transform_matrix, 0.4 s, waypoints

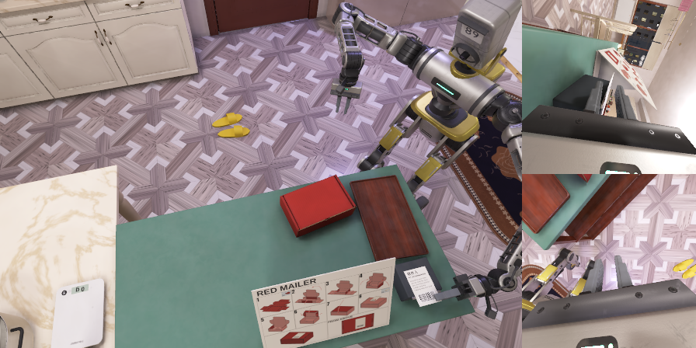R 404 -217 977, 17 18 -97, 59 -81 -4, 22. L 627 486 858, 90 -39 -17, 16 -7 99, 24. Base. Camera 1167 320 1960, -28 -43 -86, -80 59 -3
right matrix: 0.788 0.591 0.173 0.404 0.565 -0.806 0.177 -0.217 0.244 -0.041 -0.969 0.977; gripper: 0.022
left matrix: 0.399 0.157 0.903 0.627 0.917 -0.070 -0.393 0.486 0.001 0.985 -0.171 0.858; gripper: 0.024
base: 0.000 0.000 0.000

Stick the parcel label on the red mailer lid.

right matrix: 0.788 0.591 0.173 0.403 0.565 -0.806 0.177 -0.217 0.244 -0.041 -0.969 0.978
left matrix: 0.398 0.158 0.904 0.630 0.918 -0.070 -0.391 0.484 0.002 0.985 -0.172 0.857
